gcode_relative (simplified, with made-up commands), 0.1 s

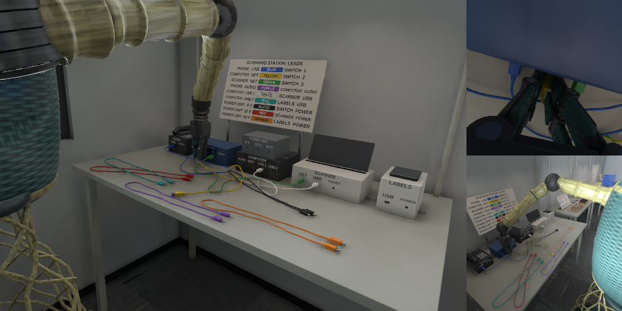R 814 144 826, -1 1 -100, 6 -100 -1, 13. Base. Camera -68 -806 1188, 73 62 -27, 66 -75 4

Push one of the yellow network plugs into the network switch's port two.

G91 G1 X2.8 Y0.3 Z-0.9 A0.0 B0.0 C0.0 S6.6
